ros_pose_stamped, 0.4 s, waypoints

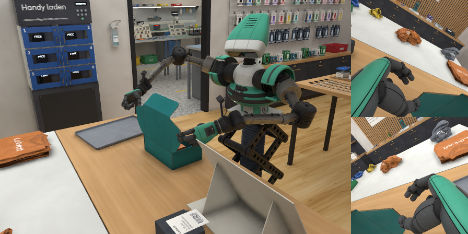R 693 -206 215, 29 86 -42, 95 -31 0, 38, tips 15 20 124, 24 73 125, 6 74 125, -10 40 66, -21 39 59. L 695 242 214, 31 -86 -42, -94 -34 0, 38, tips 15 -21 124, 23 -73 125, 6 -73 125, -10 -40 66, -22 -40 60. Base. Camera 1343 1133 706, -53 -77 -35, -82 57 -2
right_pose: {position: {x: 0.6928, y: -0.2060, z: 0.2153}, orientation: {x: -0.682, y: -0.494, z: -0.438, w: 0.314}}
right_gripper: {position: 0.0382}
right_thumb: {thumb_x: 0.0152, thumb_y: 0.0203, thumb_z: 0.1244}
right_index: {index_x: 0.0236, index_y: 0.0731, index_z: 0.1253}
right_middle: {middle_x: 0.0063, middle_y: 0.0738, middle_z: 0.1250}
right_ring: {ring_x: -0.0098, ring_y: 0.0399, ring_z: 0.0658}
right_little: {little_x: -0.0212, little_y: 0.0392, little_z: 0.0592}
left_pose: {position: {x: 0.6955, y: 0.2421, z: 0.2135}, orientation: {x: 0.689, y: -0.484, z: 0.442, w: 0.310}}
left_gripper: {position: 0.0375}
left_thumb: {thumb_x: 0.0148, thumb_y: -0.0205, thumb_z: 0.1243}
left_index: {index_x: 0.0234, index_y: -0.0731, index_z: 0.1251}
left_middle: {middle_x: 0.0065, middle_y: -0.0730, middle_z: 0.1251}
left_ring: {ring_x: -0.0099, ring_y: -0.0401, ring_z: 0.0662}
left_little: {little_x: -0.0216, little_y: -0.0395, little_z: 0.0596}
base: {forward: 0.0000, left: 0.0000, turn_left: 0.000}

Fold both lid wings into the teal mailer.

right_pose: {position: {x: 0.6960, y: -0.1958, z: 0.2131}, orientation: {x: -0.685, y: -0.493, z: -0.437, w: 0.311}}
right_thumb: {thumb_x: 0.0153, thumb_y: 0.0204, thumb_z: 0.1244}
right_middle: {middle_x: 0.0058, middle_y: 0.0744, middle_z: 0.1248}
right_ring: {ring_x: -0.0098, ring_y: 0.0400, ring_z: 0.0655}
right_little: {little_x: -0.0214, little_y: 0.0397, little_z: 0.0588}
left_pose: {position: {x: 0.6947, y: 0.2414, z: 0.2143}, orientation: {x: 0.688, y: -0.484, z: 0.443, w: 0.310}}
left_gripper: {position: 0.0374}
left_thumb: {thumb_x: 0.0149, thumb_y: -0.0204, thumb_z: 0.1243}
left_index: {index_x: 0.0234, index_y: -0.0728, index_z: 0.1255}
left_ring: {ring_x: -0.0097, ring_y: -0.0402, ring_z: 0.0666}
left_little: {little_x: -0.0214, little_y: -0.0396, little_z: 0.0597}
base: {forward: -0.0002, left: -0.0001, turn_left: 0.000}
